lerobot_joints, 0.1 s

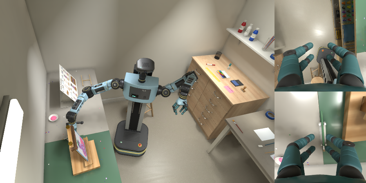R joints 29 66 -21 76 65 -93 -24, 458 -540 105, 1 -4 -100, 94 34 0, 28, tips 19 -22 131, 19 22 131, -19 22 131, -19 -22 131. L joints 32 131 4 119 -46 87 -50, 341 336 455, 31 0 -95, 26 -96 9, 36, tips 19 26 131, 19 -26 131, -19 -26 131, -19 26 131. Torso joints 699. Base. Camera 1331 -36 1589, -71 1 -70, -11 99 12
{"right_j1.pos": 29.1, "right_j2.pos": 66.1, "right_j3.pos": -21.4, "right_j4.pos": 76.1, "right_j5.pos": 65.3, "right_j6.pos": -93.0, "right_j7.pos": -24.1, "right_grip.pos": 25, "right_thumb_x.pos": 18.9, "right_thumb_y.pos": -21.7, "right_thumb_z.pos": 131.4, "right_index_x.pos": 18.6, "right_index_y.pos": 22.0, "right_index_z.pos": 131.2, "right_middle_x.pos": -18.6, "right_middle_y.pos": 22.0, "right_middle_z.pos": 131.1, "right_ring_x.pos": -18.6, "right_ring_y.pos": -22.0, "right_ring_z.pos": 131.0, "left_j1.pos": 32.2, "left_j2.pos": 130.7, "left_j3.pos": 3.5, "left_j4.pos": 119.4, "left_j5.pos": -45.9, "left_j6.pos": 86.5, "left_j7.pos": -50.3, "left_grip.pos": 32, "left_thumb_x.pos": 18.7, "left_thumb_y.pos": 26.1, "left_thumb_z.pos": 130.8, "left_index_x.pos": 18.6, "left_index_y.pos": -25.7, "left_index_z.pos": 130.5, "left_middle_x.pos": -18.6, "left_middle_y.pos": -25.7, "left_middle_z.pos": 131.5, "left_ring_x.pos": -18.6, "left_ring_y.pos": 25.6, "left_ring_z.pos": 131.3, "t1.pos": 699.0, "forward.pos": 0.0, "left.pos": 0.0, "turn_left.pos": 0.0}

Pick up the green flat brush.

{"right_j1.pos": 31.4, "right_j2.pos": 63.8, "right_j3.pos": -23.4, "right_j4.pos": 74.2, "right_j5.pos": 62.5, "right_j6.pos": -91.8, "right_j7.pos": -28.1, "right_grip.pos": 25, "right_thumb_x.pos": 18.9, "right_thumb_y.pos": -21.9, "right_thumb_z.pos": 131.5, "right_index_x.pos": 18.6, "right_index_y.pos": 21.6, "right_index_z.pos": 131.0, "right_middle_x.pos": -18.6, "right_middle_y.pos": 22.3, "right_middle_z.pos": 131.1, "right_ring_x.pos": -18.6, "right_ring_y.pos": -21.6, "right_ring_z.pos": 131.1, "left_j1.pos": 32.4, "left_j2.pos": 130.6, "left_j3.pos": 3.4, "left_j4.pos": 119.5, "left_j5.pos": -45.9, "left_j6.pos": 86.6, "left_j7.pos": -50.3, "left_grip.pos": 32, "left_thumb_x.pos": 18.7, "left_thumb_y.pos": 26.3, "left_thumb_z.pos": 130.7, "left_index_x.pos": 18.6, "left_index_y.pos": -26.8, "left_index_z.pos": 130.5, "left_middle_x.pos": -18.6, "left_middle_y.pos": -25.6, "left_middle_z.pos": 131.5, "left_ring_x.pos": -18.6, "left_ring_y.pos": 25.6, "left_ring_z.pos": 131.3, "t1.pos": 699.1, "forward.pos": 0.0, "left.pos": 0.0, "turn_left.pos": 0.0}
